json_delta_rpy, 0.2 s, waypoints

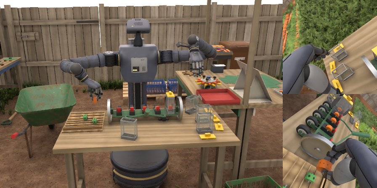R 474 -318 176, 0 -1 -100, 3 100 -1, 17, tips 15 29 124, 24 61 125, 6 61 125, -10 43 56, -22 42 51. L 466 320 315, 0 1 -100, -100 4 0, 96, tips 15 12 123, 21 -106 124, 4 -106 125, -13 -107 122, -28 -104 102. Base. Camera 2091 -179 750, -94 9 -33, 10 99 -1

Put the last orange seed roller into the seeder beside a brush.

{"right": {"position": {"x": -4.1, "y": 45.5, "z": 23.9}, "rotation": {"roll": 0.1, "pitch": 0.0, "yaw": -0.8}, "grip": 0.03, "thumb": {"thumb_x": 1.7, "thumb_y": 15.9, "thumb_z": -4.6}, "index": {"index_x": -0.7, "index_y": -7.7, "index_z": -2.5}, "middle": {"middle_x": -0.1, "middle_y": -7.6, "middle_z": -3.3}, "ring": {"ring_x": 0.2, "ring_y": -0.1, "ring_z": -0.1}, "little": {"little_x": 0.9, "little_y": -1.3, "little_z": 1.3}}, "left": {"position": {"x": 0.3, "y": -0.4, "z": 0.6}}}
